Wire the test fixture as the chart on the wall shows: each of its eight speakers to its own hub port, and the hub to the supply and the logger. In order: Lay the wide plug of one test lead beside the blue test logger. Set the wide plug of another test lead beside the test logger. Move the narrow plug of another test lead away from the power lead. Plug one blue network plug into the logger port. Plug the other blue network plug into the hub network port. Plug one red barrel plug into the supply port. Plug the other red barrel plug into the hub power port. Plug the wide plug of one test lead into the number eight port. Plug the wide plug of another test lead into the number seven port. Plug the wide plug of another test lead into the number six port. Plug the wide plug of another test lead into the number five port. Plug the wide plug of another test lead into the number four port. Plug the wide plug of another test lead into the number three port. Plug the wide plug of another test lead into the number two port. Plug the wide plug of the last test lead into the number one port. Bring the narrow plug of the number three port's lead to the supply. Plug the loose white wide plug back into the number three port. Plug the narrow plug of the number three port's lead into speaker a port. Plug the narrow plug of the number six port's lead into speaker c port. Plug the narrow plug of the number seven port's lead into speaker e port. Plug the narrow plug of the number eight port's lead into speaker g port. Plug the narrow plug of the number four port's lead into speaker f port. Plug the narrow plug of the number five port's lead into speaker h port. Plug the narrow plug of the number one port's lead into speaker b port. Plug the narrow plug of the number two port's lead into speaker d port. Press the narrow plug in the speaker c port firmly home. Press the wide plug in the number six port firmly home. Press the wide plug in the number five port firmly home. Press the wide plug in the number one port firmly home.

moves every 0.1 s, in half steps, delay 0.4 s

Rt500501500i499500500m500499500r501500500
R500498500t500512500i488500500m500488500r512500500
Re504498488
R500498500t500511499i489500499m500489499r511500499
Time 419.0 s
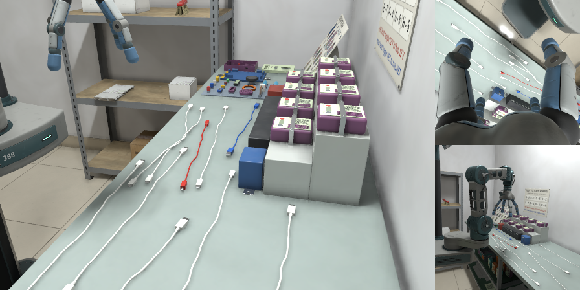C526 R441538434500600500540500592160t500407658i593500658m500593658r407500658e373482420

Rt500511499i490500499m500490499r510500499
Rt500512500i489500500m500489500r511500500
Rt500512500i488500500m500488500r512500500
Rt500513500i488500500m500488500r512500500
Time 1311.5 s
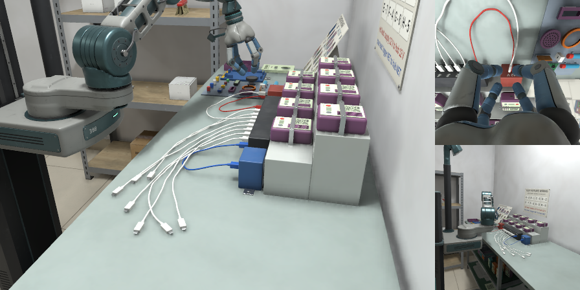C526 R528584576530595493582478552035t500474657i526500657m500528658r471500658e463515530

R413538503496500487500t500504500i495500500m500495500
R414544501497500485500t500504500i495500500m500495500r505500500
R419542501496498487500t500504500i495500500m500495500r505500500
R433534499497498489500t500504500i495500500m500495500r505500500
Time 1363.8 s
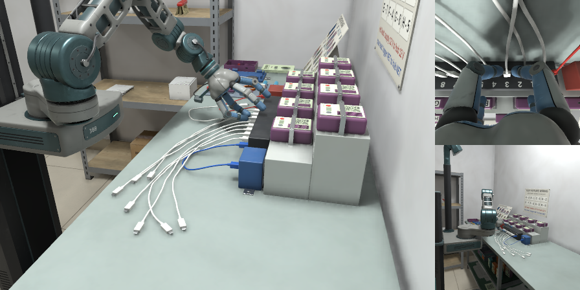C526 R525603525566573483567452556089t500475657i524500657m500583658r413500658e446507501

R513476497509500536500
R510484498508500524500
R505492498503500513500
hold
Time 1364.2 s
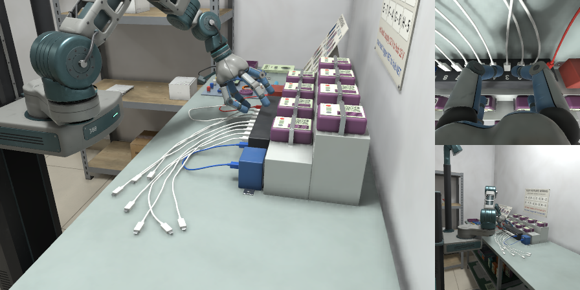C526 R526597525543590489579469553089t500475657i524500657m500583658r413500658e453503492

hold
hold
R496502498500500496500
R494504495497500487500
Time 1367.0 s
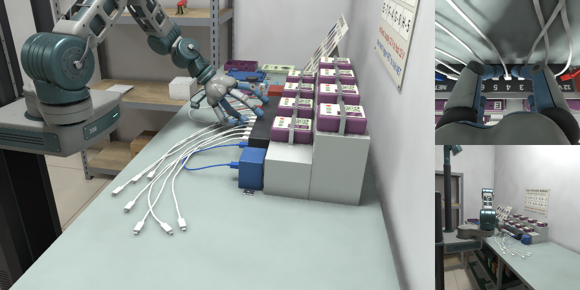C526 R523606517569570483565450557088t500475657i524500657m500583658r413500658e444508499

Ri494500500
Ri496500499
Rt500501499i496500498
Rt500502499i494500497
Rt500503499i492500496
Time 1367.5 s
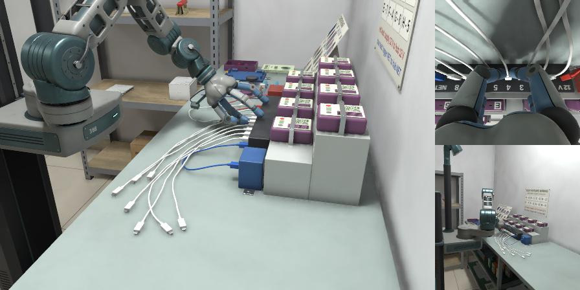C526 R523607517569570483566450557079t500485658i517500659m500583658r413500658e444508499

Ri491500496
Rt500503499i490500495
hold
Rt500502499i489500494
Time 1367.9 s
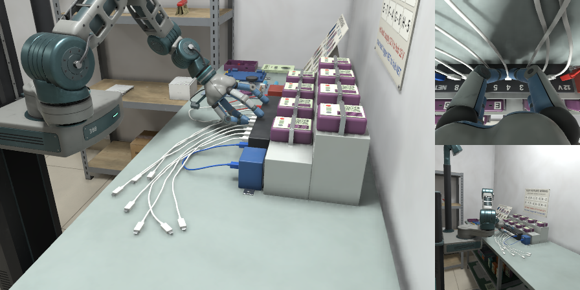C526 R523607517569570483565450557078t500486657i515500658m500583658r413500658e444508499

hold
R503500499
R504500500
R508500502
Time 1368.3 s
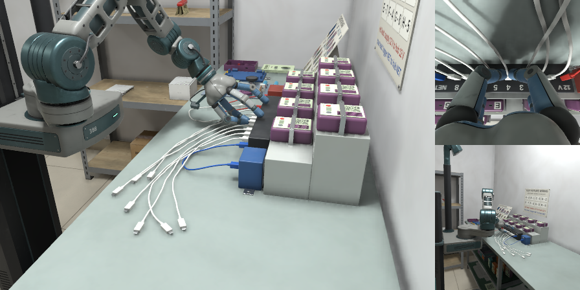C526 R523606517569570483565450557077t500487657i514500658m500583658r413500658e444508499

R511498501
R515498497
R516498495
R516500495t500501500i501500501
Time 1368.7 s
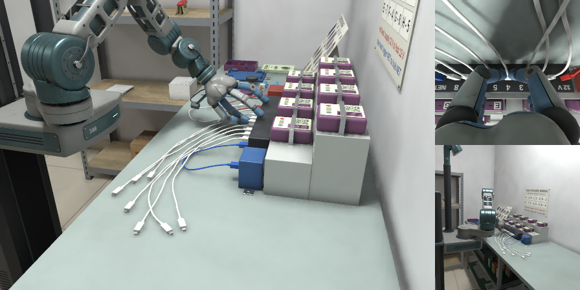C526 R523607517569571483565450557078t500486657i514500657m500583658r413500658e445509500

R516498495t500503499
R516498495t500505499i501500502
Rt500507498
Rt500510496i498500501
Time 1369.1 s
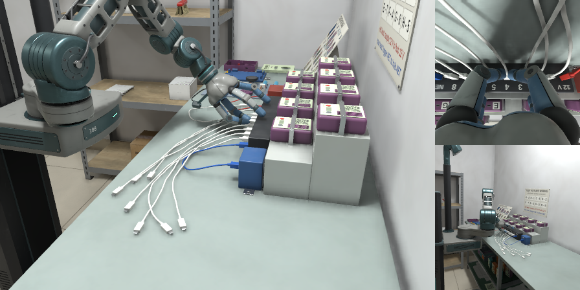C526 R524606517568571483566450557079t500485658i513500657m500583658r413500658e445509499

Rt500512494i496500499
hold
R513500496e498506495
R511500497t500502499i498500498
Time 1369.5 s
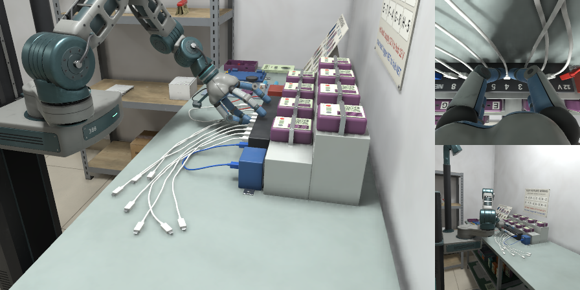C526 R524606517568571483566451557080t500484659i516500659m500583658r413500658e446508499

R506500496t500503498i497500497
R503500499t500504498
R500500500t500506497i495500496
R497500501t500508496i493500496
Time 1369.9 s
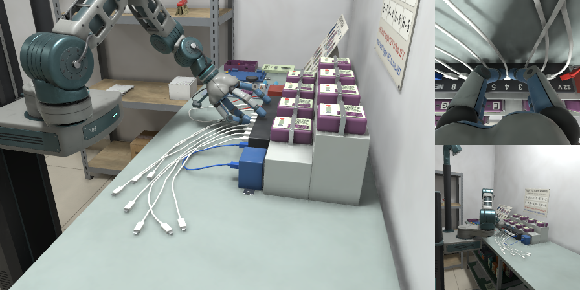C526 R524606517568571483566451557079t500485658i516500659m500583658r413500658e445509499

Ri492500497
hold
hold
hold
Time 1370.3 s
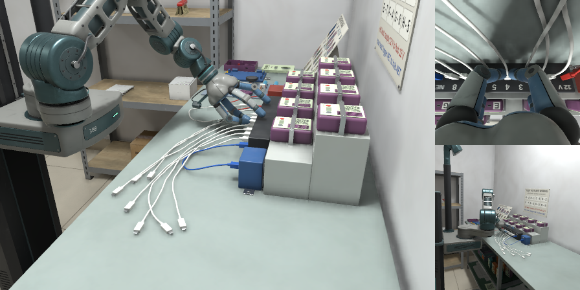C526 R524606517569571483566450556078t500486658i515500657m500583658r413500658e445509499

Rt500500501i499500501
R499498502
Rt500502500i498500500
Rt500504499i496500499
Rt500505498i495500497
Rt500506496i494500496
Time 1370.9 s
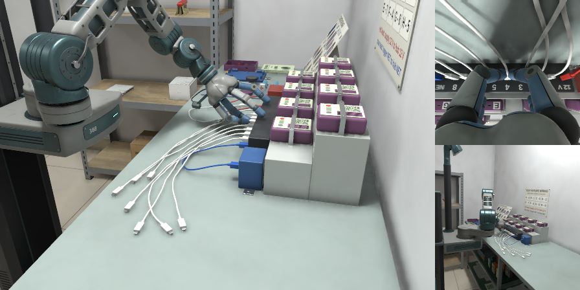C526 R524606517569570483565450557079t500485658i515500658m500583658r413500658e444509499

Rt500492498i507500500
Rt500490498i507500500
Rt500490498i507500500
Rt500490500i508500500
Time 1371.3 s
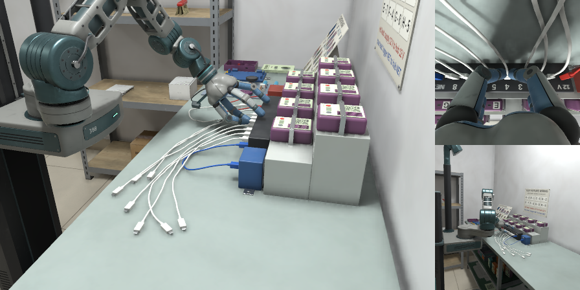C526 R524606517569570483566450557078t500486658i514500658m500583658r413500658e444509499

Rt500497501i505500500
Rt500501502i503500500
Rt500503501i501500500
hold
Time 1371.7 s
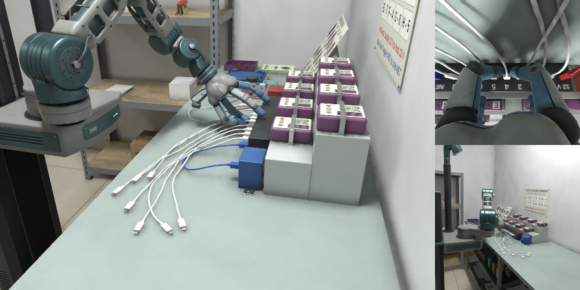C526 R524606518569570483565450557090t500474656i522500658m500583658r413500658e444509499

hold
Rt500501500
hold
hold
hold
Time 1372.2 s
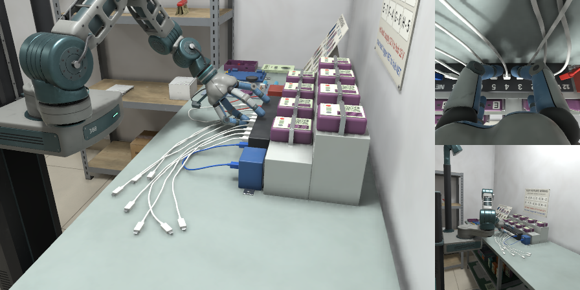C526 R524606518569570483565450557088t500476657i523500657m500583658r413500658e444509499

hold
R501502498
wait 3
R499494502
R497488501
R497478501501500507500
R498470499503500515500
R503466499508500529500
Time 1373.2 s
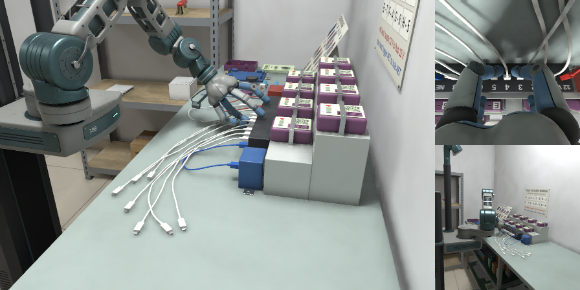C526 R524606517569570483566450557088t500476657i523500657m500583658r413500658e445509499

R511466497510500541500
R515468497512500547500
R515470497512500547500
R512476499509500536500
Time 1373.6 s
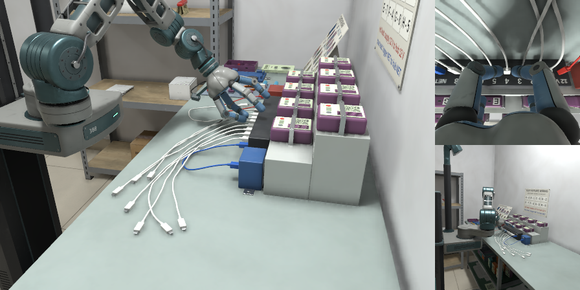C526 R523601517561578485571456555088t500476657i524500657m500583658r413500658e445503494

R510484498506500523500
R504492500504500513500
hold
hold
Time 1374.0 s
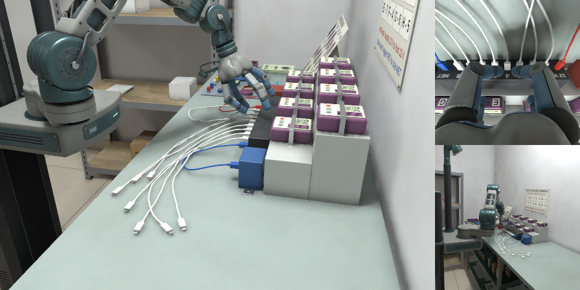C526 R525595517534594491581475553088t500476657i524500657m500583658r413500658e452500487

R500500500
R500500500499500497500
R499502506498500495500
R499504515497500487500
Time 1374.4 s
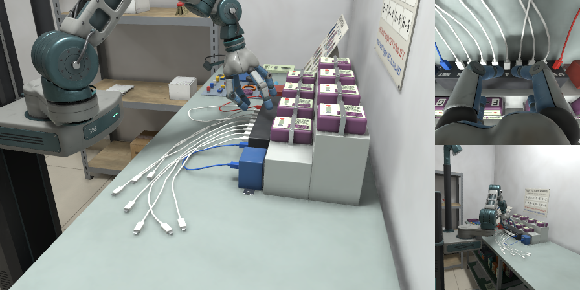C526 R525594517528596493583479552088t500476657i524500657m500583658r413500658e454500486

R497508528495500479500
R495510536492500471500
R494510542491500464500
R495512545491500461500e473526553
R496514543490500463500
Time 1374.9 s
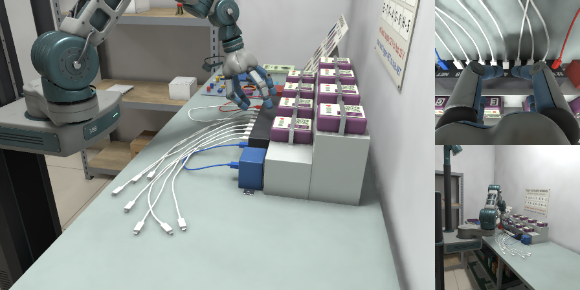C526 R526595519535593491581475552088t500476657i524500657m500583658r413500658e452500489

R497520537490500466500
R500528527495500475500
R503534517497500485500
R504534506497500492500
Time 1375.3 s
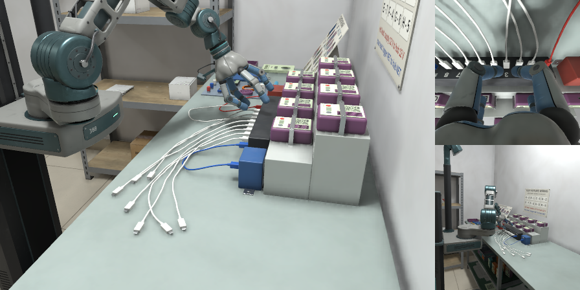C526 R525596527554583487574461554088t500476657i524500657m500583658r413500658e448503496

R504530502
R504520500
R503512499
R501506498
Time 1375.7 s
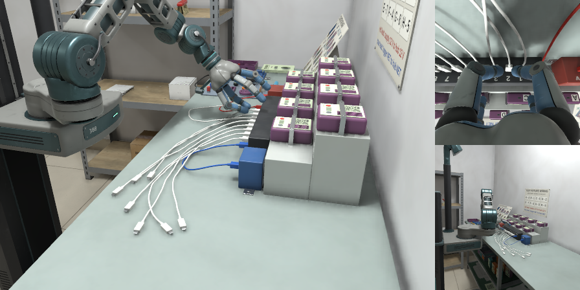C526 R526603533568571483566450556088t500476657i524500657m500583658r413500658e447512508

hold
hold
hold
R501500503
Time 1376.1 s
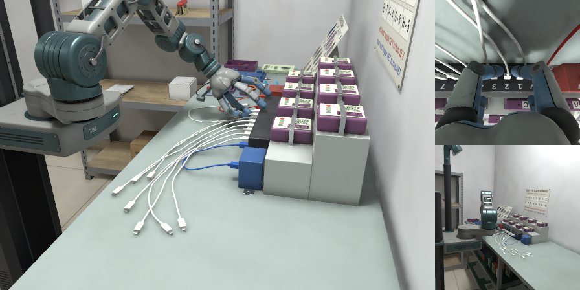C526 R527606533569570482566450556088t500476657i524500657m500583658r413500658e448513509

hold
R501502503
hold
hold
hold
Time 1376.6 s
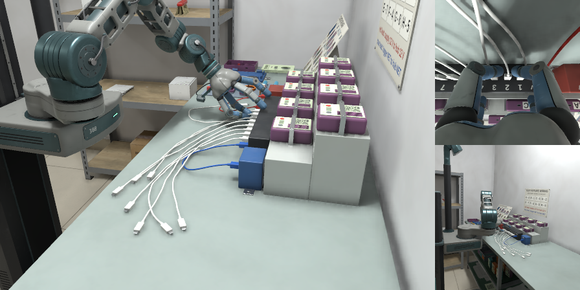C526 R527606533569570483566450556088t500476657i524500657m500583658r413500658e448514509

Rt500510500i493500501
hold
Rt500508500i493500501
Ri494500499
R500498500
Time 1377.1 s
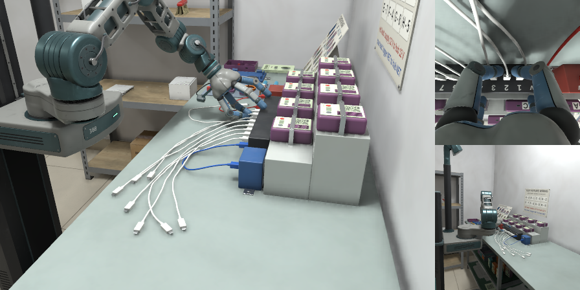C526 R527607533569570483566450556088t500476657i524500657m500583658r413500658e448514509

hold
Rt500502499i496500498
Rt500503499i494500498
Ri492500497
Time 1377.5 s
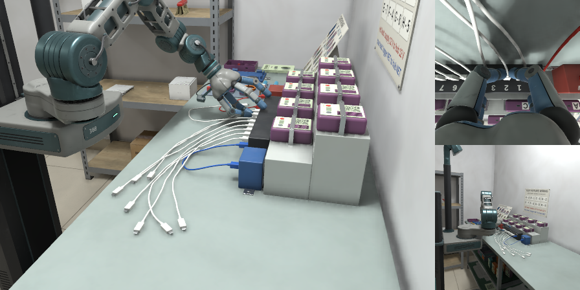C526 R527607533569570483566450556079t500485658i516500658m500583658r413500658e448514509

Rt500503499i491500497
Ri491500496
Ri491500495
hold
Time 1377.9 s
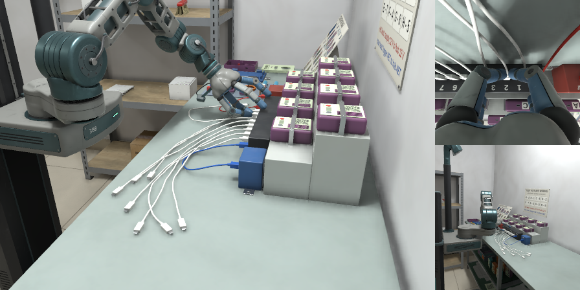C526 R527607533569570483566450557078t500486658i515500658m500583658r413500658e448514509

R503500499t500502498i492500495
R504500497
R507500495
R511498492
R515498492
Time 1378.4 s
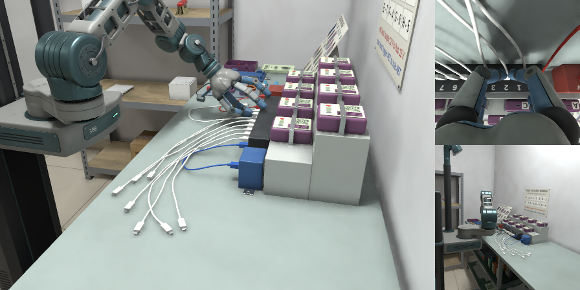C526 R527606533569570483566450556077t500487657i514500658m500583658r413500658e448514509

R518498491
R515500492t500501501i500500501
R515498492t500503501
Rt500505501i500500502
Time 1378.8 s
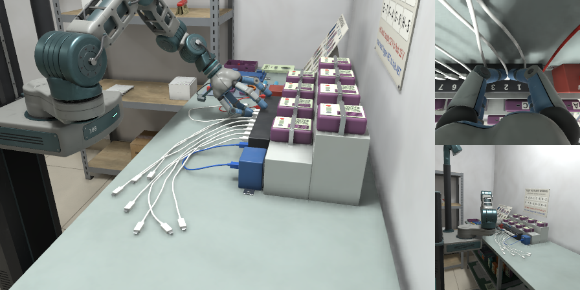C526 R528606533569571483566450557079t500485657i514500657m500583658r413500658e449513509

Rt500507499i498500501
R516502495t500509497i497500500
Rt500510494i496500498
R516502495
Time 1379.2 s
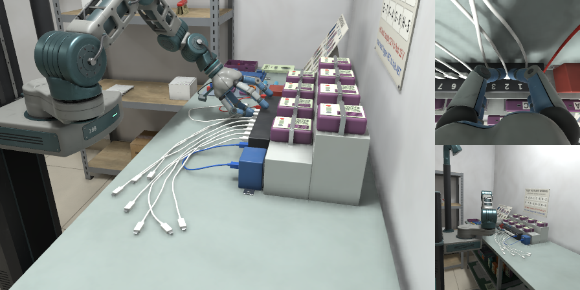C526 R528606532568571483566451557080t500484659i515500658m500583658r413500658e449513508

R513502496
R511500497
R505500498t500501499i499500499
R503502499t500502498i498500498
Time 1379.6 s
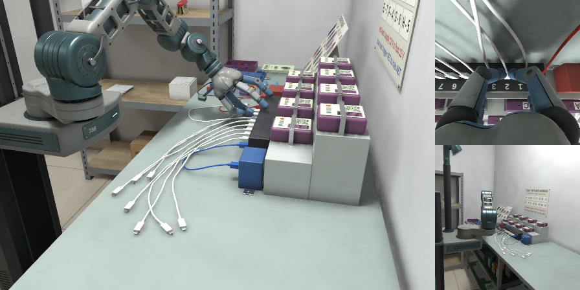C526 R528606532568571483566451557078t500486658i515500658m500583658r413500658e449513508

R500502500i497500497
R497502501t500504497i495500497
R497502501t500505498i494500497
Rt500506498i493500498
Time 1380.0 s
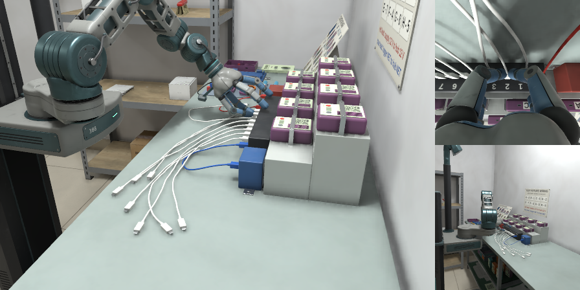C526 R528606532568571483566450556079t500485658i515500658m500583658r413500658e449513508

hold
R499500502
R499500502
hold
Rt500490498i507500500
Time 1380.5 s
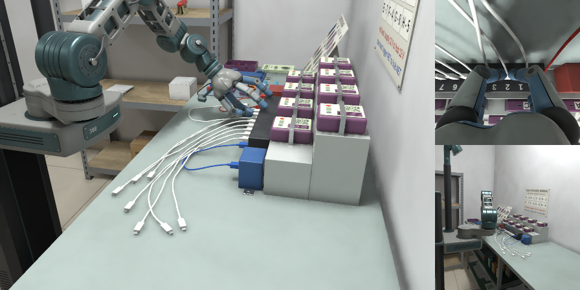C526 R527606532569570482566450556078t500486657i514500657m500583658r413500658e448513509

hold
Rt500490498i507500500
Rt500493501i508500500
Rt500498502i505500500
Ri503500500
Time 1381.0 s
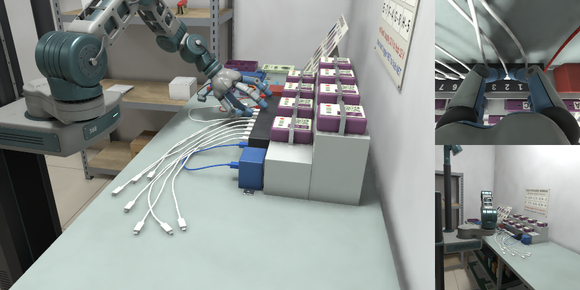C526 R527606533569570483566450556082t500482656i516500657m500583658r413500658e448513509

Rt500502501
hold
hold
hold
R498494499
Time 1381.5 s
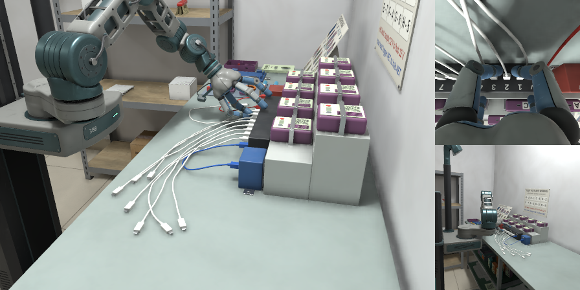C526 R527606533569570483566450556088t500476657i524500657m500583658r413500658e448513509

R496488500
R496478500501500507500
R500470500503500515500
R505468498508500529500
R511466497510500541500
R515466497512500547500
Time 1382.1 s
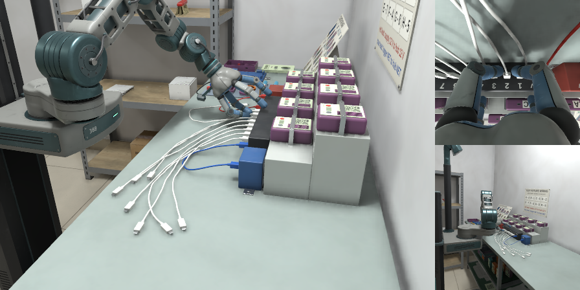C526 R527605533568571483566450557088t500476657i524500657m500583658r413500658e448511508

R517468497512500547500
R513476497509500536500
R508484497506500523500
R505492498504500513500
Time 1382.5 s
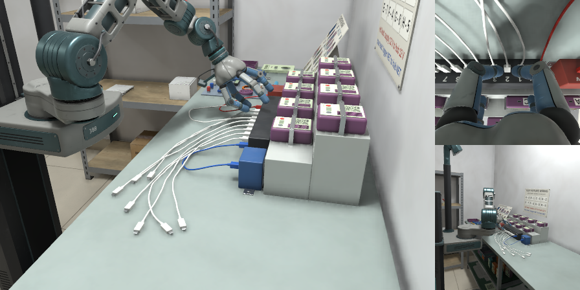C526 R527598532550585487576463554088t500476657i524500657m500583658r413500658e453505499

R503498499
hold
hold
R497498514501498498500t500502500i498500500m500495500r505500500
